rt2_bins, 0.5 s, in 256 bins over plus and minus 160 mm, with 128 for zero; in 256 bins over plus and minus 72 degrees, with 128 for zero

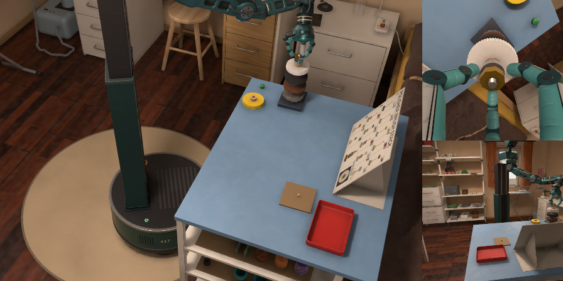R 638 12 250, 1 0 -100, 17 99 0, 47, tips 0 -32 152, 28 16 152, -27 16 152. Base. Camera 2 -1736 1545, 10 70 -70, 99 -14 1

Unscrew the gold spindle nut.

0 128 128 128 128 128 119 172 128 128 128 128 128 128 128 128 128 128 128 128
